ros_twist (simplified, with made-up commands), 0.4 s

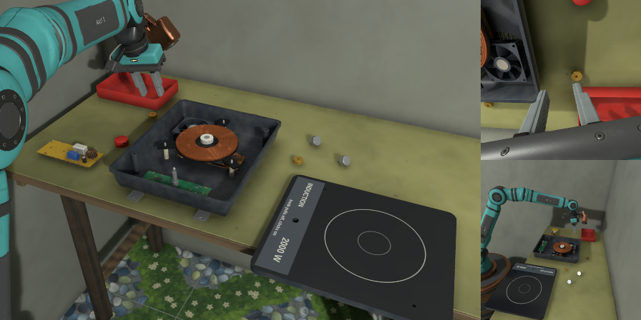R 743 510 96, 25 -1 -97, -53 84 -14, 35. Base. Camera 175 -365 639, 57 56 -59, 71 -70 1

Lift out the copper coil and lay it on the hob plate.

twist: {linear: {x: -0.053, y: -0.102, z: 0.013}, angular: {x: 0.10, y: -0.56, z: -0.99}}
gripper: {position: 0.035}
cmd_vel: {linear: {x: 0.000, y: 0.000}, angular: {z: 0.000}}
